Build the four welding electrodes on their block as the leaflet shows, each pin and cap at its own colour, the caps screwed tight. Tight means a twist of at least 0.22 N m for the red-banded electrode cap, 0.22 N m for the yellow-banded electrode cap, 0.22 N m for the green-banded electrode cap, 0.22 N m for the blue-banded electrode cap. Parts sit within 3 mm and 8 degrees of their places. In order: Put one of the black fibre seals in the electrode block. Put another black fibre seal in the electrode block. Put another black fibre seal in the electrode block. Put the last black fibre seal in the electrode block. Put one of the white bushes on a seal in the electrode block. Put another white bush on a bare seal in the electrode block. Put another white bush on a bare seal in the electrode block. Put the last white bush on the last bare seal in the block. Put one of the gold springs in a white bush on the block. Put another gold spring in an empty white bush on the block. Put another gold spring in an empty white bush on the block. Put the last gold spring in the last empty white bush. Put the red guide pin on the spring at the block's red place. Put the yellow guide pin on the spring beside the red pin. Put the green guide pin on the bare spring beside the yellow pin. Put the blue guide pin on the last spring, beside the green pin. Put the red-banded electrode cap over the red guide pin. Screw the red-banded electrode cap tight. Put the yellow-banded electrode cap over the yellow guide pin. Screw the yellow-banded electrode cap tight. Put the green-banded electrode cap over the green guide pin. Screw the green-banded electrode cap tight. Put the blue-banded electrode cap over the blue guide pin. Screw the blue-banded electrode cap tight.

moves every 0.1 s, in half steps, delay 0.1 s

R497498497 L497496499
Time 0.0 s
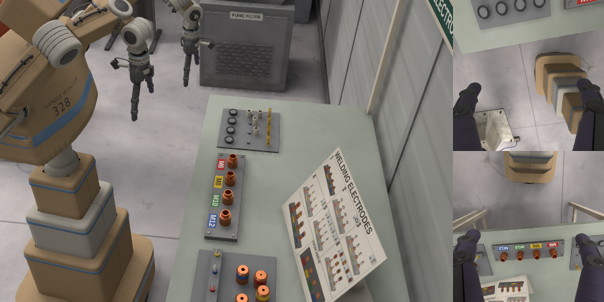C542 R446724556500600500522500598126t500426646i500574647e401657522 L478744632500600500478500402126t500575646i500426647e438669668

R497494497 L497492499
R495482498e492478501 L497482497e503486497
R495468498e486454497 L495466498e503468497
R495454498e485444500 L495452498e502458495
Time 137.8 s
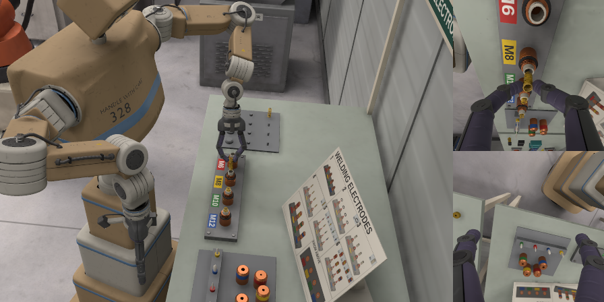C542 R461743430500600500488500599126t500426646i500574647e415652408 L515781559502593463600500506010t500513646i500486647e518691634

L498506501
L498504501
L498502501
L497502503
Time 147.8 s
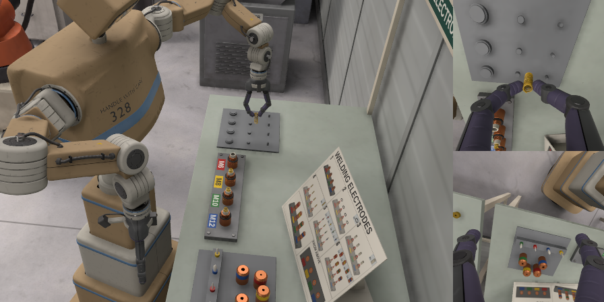C542 R461743430500600500488500599126t500426646i500574647e416652408 L538781621502598482600499506010t500513646i500486647e498685660

L450488408485500500500
L449488411485500500500
L449490411485500500500e518502486
L452492414485500500500e521502482
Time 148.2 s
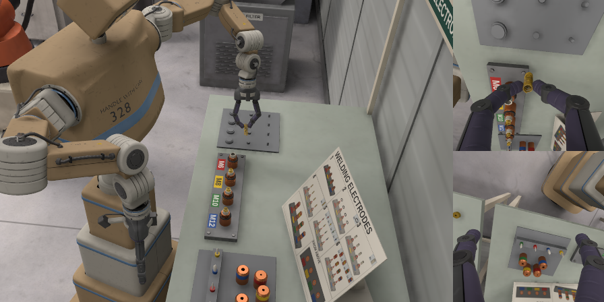C542 R461743430500600500488500599126t500426646i500574647e416652408 L528779601502596473600500506010t500513646i500486647e498685659

L457494425487500499500e522504480
L466498441489500500500
L476504460
L483508477
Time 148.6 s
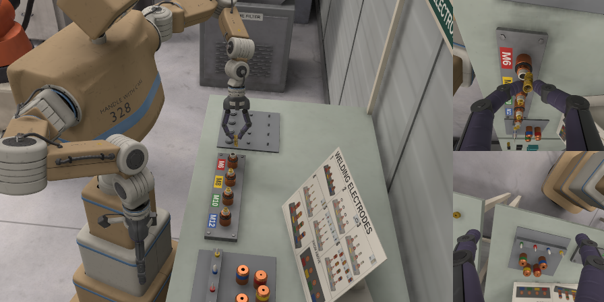C542 R461743430500600500488500599126t500426646i500574647e415652408 L519779584503593464600500507010t500513646i500486647e503686655

L490508487498500501500
L496506495
L497502499
hold
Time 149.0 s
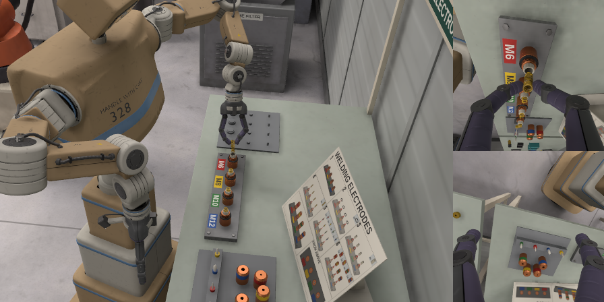C542 R461743430500600500488500599126t500426646i500574647e415652408 L517781581502593463600500507010t500513646i500486647e505687653

hold
hold
hold
L499498503
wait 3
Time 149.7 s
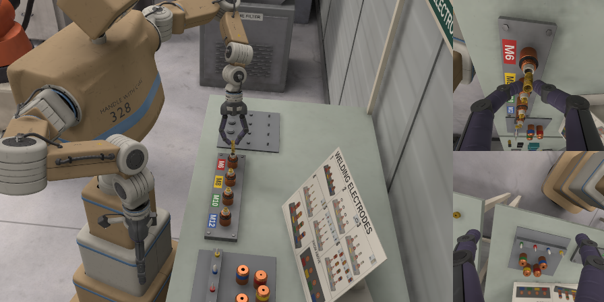C542 R461743430500600500488500599126t500426646i500574647e415652408 L517781581502593463600500507010t500513646i500486647e505688653

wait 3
L497500499
L498504496
L498506496
L497506499
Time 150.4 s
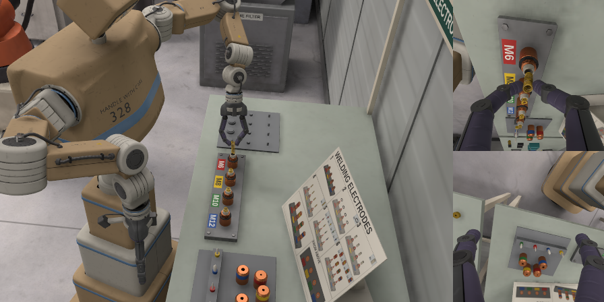C542 R461743430500600500488500599126t500426646i500574647e415652408 L517782580502593463600500507010t500513646i500486647e505688653

L496504502
L497502503
hold
L499500503502500499500
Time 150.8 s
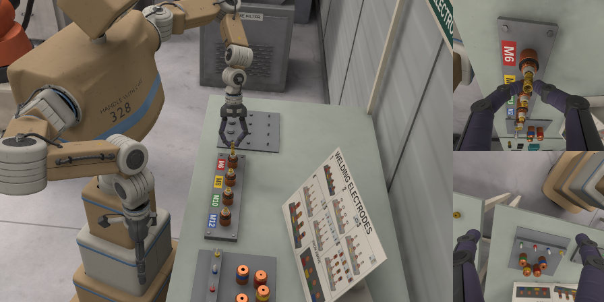C542 R461743430500600500488500599126t500426646i500574647e415652408 L517783581502593463600500507010t500513646i500486647e505689652

L498500501507500501500
L498500496512500502500
L499498492518500501500
L499498487523500503500
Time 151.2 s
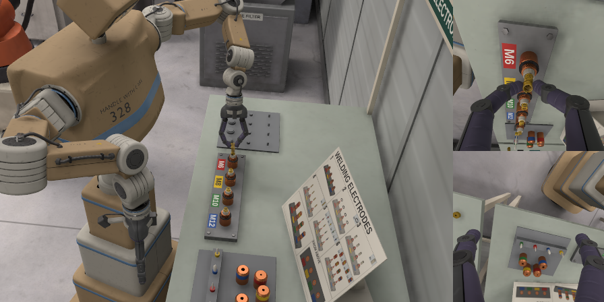C542 R461743430500600500488500599126t500426646i500574647e415652408 L517784581501595469600501507010t500513646i500486647e508688650

L500500485526500504500
L499502487528500503500
L500502489525500502500
L499502492519500503500
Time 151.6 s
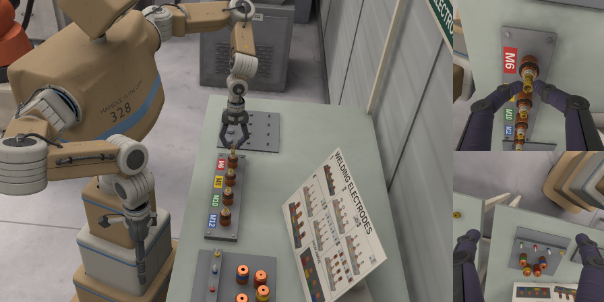C542 R461743430500600500488500599126t500426646i500574647e415652408 L518784578499599487600502507010t500513646i500486647e517688636

L498504496512500502500
L497508499
L498510501
L499508503
